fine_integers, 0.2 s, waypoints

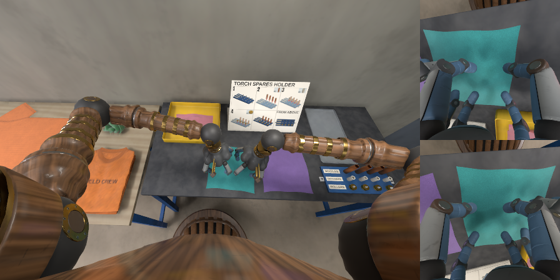R 419 -169 62, 2 18 -98, 77 63 13, 84, tips 0 -52 178, 51 0 179, 0 52 179, -52 0 179. L 428 -38 62, -2 -16 -99, -64 76 -12, 84, tips 0 51 179, 52 0 179, 0 -52 179, -52 0 179. Base. Camera 104 0 847, 51 2 -86, 3 -100 0
41918,-16863,6197,-13060,-27829,-2590,8414,0,-5190,17850,5149,-6,17877,-11,5184,17891,-5168,12,17875,42841,-3775,6238,10425,-28769,2291,8404,0,5130,17859,5159,2,17881,40,-5234,17896,-5191,29,17898,0,0,0

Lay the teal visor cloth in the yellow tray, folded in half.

41425,-17278,4625,-13110,-27800,-2549,8432,0,-5198,17848,5159,-6,17871,-20,5171,17888,-5157,4,17881,42350,-4199,4779,10411,-28731,2396,8455,0,5139,17857,5170,2,17875,42,-5223,17903,-5181,28,17905,4,-10,-4
